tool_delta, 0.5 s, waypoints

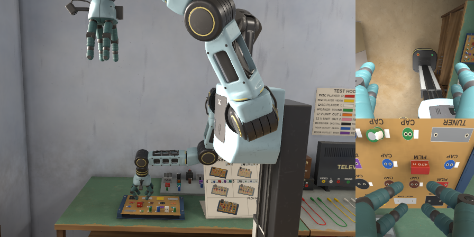R -158 627 1382, -3 95 30, -100 -1 -4, 32, tips 18 -24 130, 19 25 130, -19 18 129, -19 -18 129. L -191 -28 771, 0 100 0, -4 0 100, 112, tips 19 66 131, 19 -66 131, -19 -66 131, -19 66 131. Base. Camera 702, 1 17 99, 100 -3 0

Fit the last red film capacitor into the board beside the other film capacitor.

R334409557502491502504t500498500i500502500m500508503r500493502 L500501500500500500500 B500500500
